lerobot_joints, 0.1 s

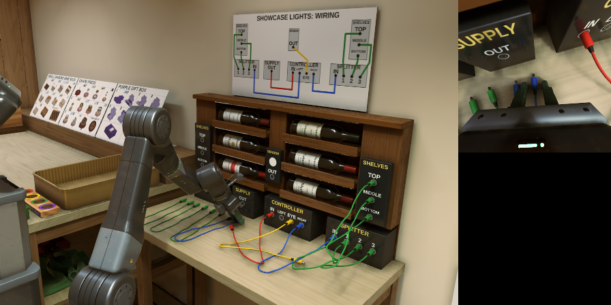R joints -22 37 88 -34 32 59, 665 110 796, 52 -11 -85, -20 -98 0, 30. Torso joints 250. Base. Camera -347 -797 1414, 70 66 -26, 69 -72 1
{"j1.pos": -21.5, "j2.pos": 36.7, "j3.pos": 88.5, "j4.pos": -33.6, "j5.pos": 31.7, "j6.pos": 58.6, "grip.pos": 28, "t1.pos": 250.3, "forward.pos": 0.0, "left.pos": 0.0, "turn_left.pos": 0.0}

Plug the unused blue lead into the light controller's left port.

{"j1.pos": -21.5, "j2.pos": 36.8, "j3.pos": 88.3, "j4.pos": -33.5, "j5.pos": 31.8, "j6.pos": 58.5, "grip.pos": 0, "t1.pos": 250.3, "forward.pos": 0.0, "left.pos": 0.0, "turn_left.pos": 0.0}
